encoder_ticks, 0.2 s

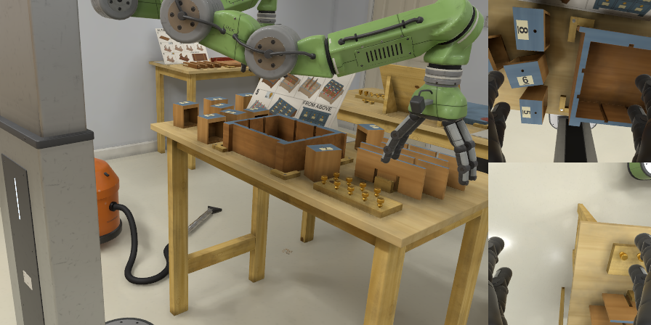R joints 60 16 42 51 126 140 -24, 339 -640 166, 0 0 -100, 0 100 0, 126, tips 18 -74 147, 18 74 147, -18 74 147, -18 -74 147. L joints -14 35 40 34 127 139 -129, 633 54 233, 0 0 -100, 0 -100 0, 126, tips 18 74 147, 18 -74 147, -18 -74 147, -18 74 147. Torso joints 806. Base. Camera -482 -972 435, 67 66 -32, 71 -70 4
2728,2234,2526,2624,3482,3642,1777,126,18,-74,147,18,74,147,-18,74,147,-18,-74,147,1884,2442,2502,2433,3494,3625,585,126,18,74,147,18,-74,147,-18,-74,147,-18,74,147,806,0,0,2048

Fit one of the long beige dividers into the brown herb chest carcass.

2728,2235,2525,2623,3482,3641,1778,126,18,-74,147,18,74,147,-18,74,147,-18,-74,147,1884,2441,2503,2432,3492,3627,584,126,18,73,147,18,-73,147,-18,-73,147,-18,73,147,807,0,0,2048
